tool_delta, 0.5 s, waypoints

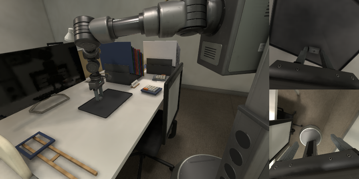R 589 150 833, 0 100 0, 100 0 7, 110. L -256 409 768, 0 100 0, -24 0 -97, 43. Camera 1184, -3 43 90, 100 6 0

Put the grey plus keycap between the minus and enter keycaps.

R500500500 L500499508500500500491
